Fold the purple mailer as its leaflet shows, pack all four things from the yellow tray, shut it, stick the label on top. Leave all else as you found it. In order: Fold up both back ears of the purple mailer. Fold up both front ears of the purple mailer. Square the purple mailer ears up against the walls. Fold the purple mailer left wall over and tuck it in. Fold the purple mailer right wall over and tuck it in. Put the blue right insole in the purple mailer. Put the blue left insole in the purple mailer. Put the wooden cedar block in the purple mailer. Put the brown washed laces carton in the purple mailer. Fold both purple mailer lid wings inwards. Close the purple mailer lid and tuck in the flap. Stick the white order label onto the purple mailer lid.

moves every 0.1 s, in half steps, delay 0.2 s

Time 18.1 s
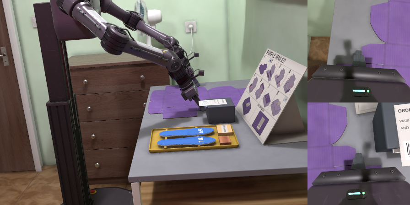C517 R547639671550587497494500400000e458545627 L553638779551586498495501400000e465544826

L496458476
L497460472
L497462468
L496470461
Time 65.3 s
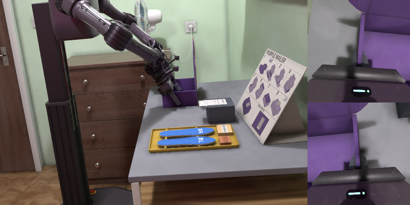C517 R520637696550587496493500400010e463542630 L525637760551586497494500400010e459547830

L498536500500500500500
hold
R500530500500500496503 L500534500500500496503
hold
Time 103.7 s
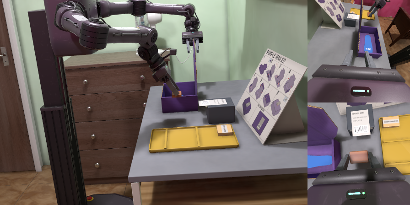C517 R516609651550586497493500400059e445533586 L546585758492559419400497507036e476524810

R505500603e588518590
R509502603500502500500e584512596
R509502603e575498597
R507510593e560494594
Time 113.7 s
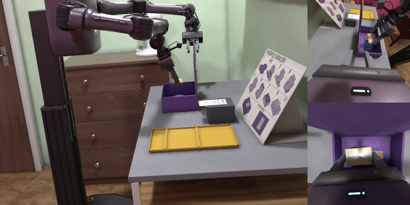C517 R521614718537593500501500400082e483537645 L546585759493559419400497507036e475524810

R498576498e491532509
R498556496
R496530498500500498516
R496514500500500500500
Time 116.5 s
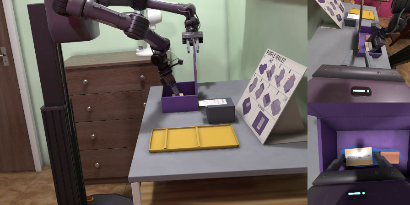C517 R521633720537593500501499400098e478536653 L546586759492559419400497507036e478515806

R497408484502492498494e515456469
R497426470505484494500e507460442 L494498495
R496444455507474493488
R493454449509468491500
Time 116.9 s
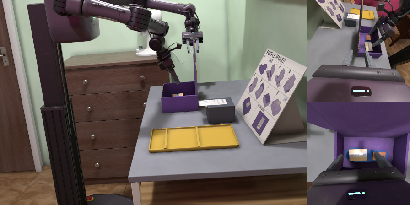C517 R521612718539592504507502400098e482528645 L546586759492559419400497507036e478515806

R493456447511468491487
R493456447509468491500
R492456451509468491494
R492454451511468489500
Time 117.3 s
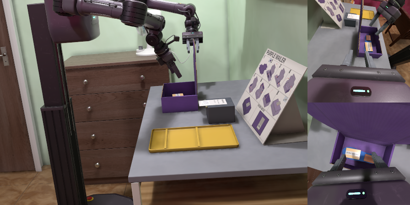C517 R520602707543588520530507405081e479520624 L546586758492559419400497507036e478515806

R492456451511468489495
R495460449509468491500e443474426
R499464448509468491494e442476436
R503470450511468491500e441486444
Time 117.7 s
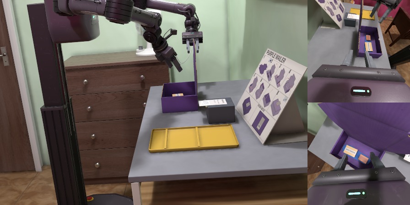C517 R519592696542583537553510416070e467515603 L546586759492559419400497507036e478515806

R505476450511468491495e446488455
R509480449509468489500
R511484451509468489494
R515490451509468491500
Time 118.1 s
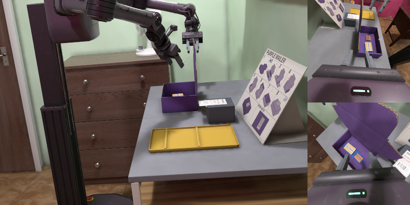C517 R520586685537576553573511433059e454510590 L546586758492559419400497507036e478516806

R519494451509468491495
R519498450511468491500
R517498449511468491494
R517498451509468491500
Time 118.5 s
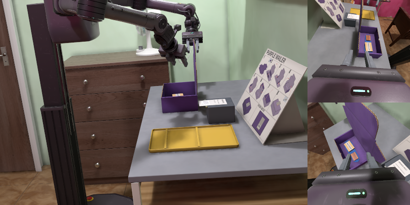C517 R524584674528569566588509454048e447510585 L546585758492559419400497507036e478516806

R519496451509468489495
R519496451509468489500
R520498454509470491500
R540502463507478495500
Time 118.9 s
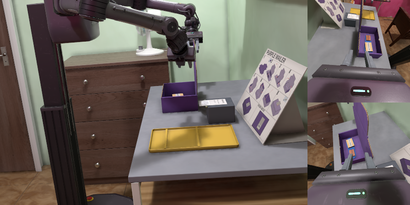C517 R529584662515562577597504478037e448510586 L546585758492559419400497507036e478516806

R557506475504486496500
R539504490
R510502499500498500497
R494498499498500500497
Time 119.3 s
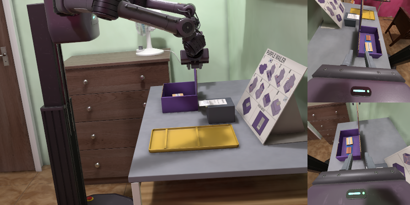C517 R539585655505558581600501493037e458509593 L546586758493559419400497507036e478516806

hold
R496498500500500500497
hold
hold
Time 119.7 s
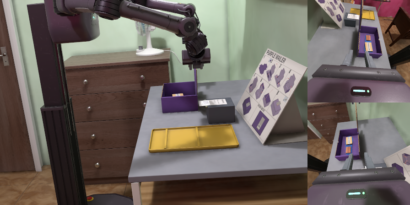C517 R538585655505559581600501493034e460509595 L546585758493559419400497507036e477516807

hold
hold
hold
hold
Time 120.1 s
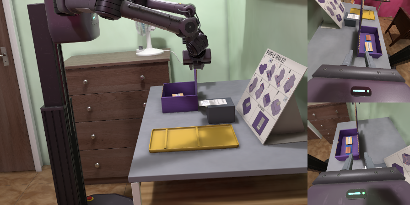C517 R539585655504559581600501494034e460510595 L546586758492559419400497507036e478516806

hold
R496498502
hold
hold
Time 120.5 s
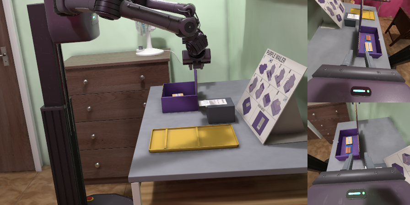C517 R539585655504559581600501494034e460509595 L546585758492559419400497507036e478516806

hold
R498512520 L494512481500500498497
R500526540500500498496 L492526461
R502534548 L492532455498498498500
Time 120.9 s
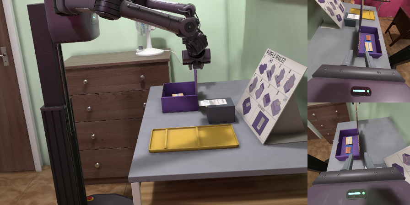C517 R539585655505559581600501493034e460509595 L546586758493559419400498507036e478516806

R504530543e522516526 L494528461
R502516526 L494516477500498498497
R497504508
hold
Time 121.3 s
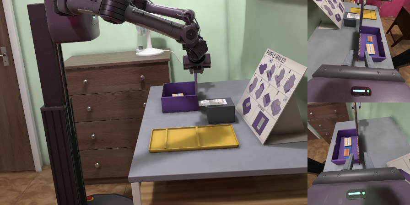C517 R540592665505558581600501494030e463513598 L545593749494558419400499507030e476521806

R494498497500502500470 L494496497500500500470
hold
hold
hold
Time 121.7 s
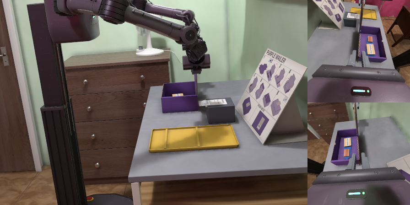C517 R539592665505558581600501493009e463514599 L545593749494558419400499507009e476522807

R498498502500502498500 L494500499500496500500
R494500503500514498500 L488502497500484500500
R485500507500530500500 L482502496500472500500
R481500508500536500500 L478502494500466500500
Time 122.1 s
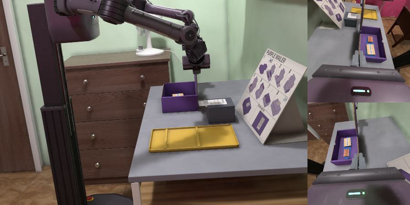C517 R540592665507558581600501491002e463514598 L545592749497559419400499504002e475522807

R483500508500536498500 L481502492500464500500
R485498511500536500500 L485502493498464500500
R487498511500536500500 L485502491498464500500
R487500511502536498500 L485502491500462500500
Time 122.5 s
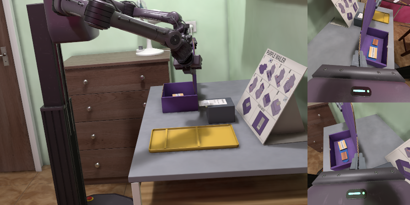C517 R536592666529559576594500465002e452517589 L542592749518559421403500477002e459528821

R485500513502536498500 L483502488498462500500
R485500513502536498500 L483502488498464498500
R485500515502536498500e486506495 L483502488498466498500
R485500515500534496500 L483502488498466498500
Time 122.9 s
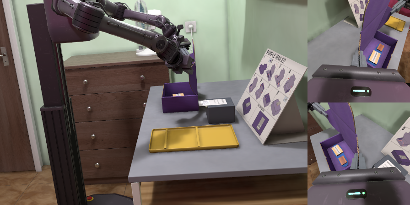C517 R533592667549558564580499440002e443519584 L539592747541558430413501450002e446529828

R487500515500534496500 L483504488498464498500
R487500515502534496500 L483504486498464498500
R486502517502534496500 L483504486496466498500e494508499
R488502517502534496500 L485504487496468496500
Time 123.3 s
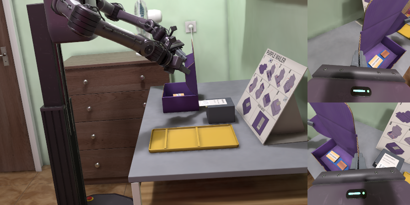C517 R531593670567556548560497420002e439521583 L536593745561556444431503428002e439529831

R488502517503534494500 L487504485496468496500
R490502517503534494500 L487504485496466496500
R490502517505532494500e531536531 L487504485495466493500
R492502517505532492500e537538538 L490504483495466493500
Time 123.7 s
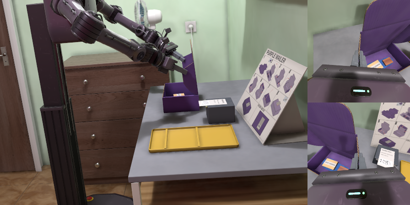C517 R528593673580553528535497406002e441526586 L533593743575553461452503412002e437532830

R492502517505534492500e544546548 L492504483495466493500
R492502517505534492500e553546561 L490504483495466493500
R492504517505532490500 L490506483495468491500
R491506515503530488500 L487508485493472487500
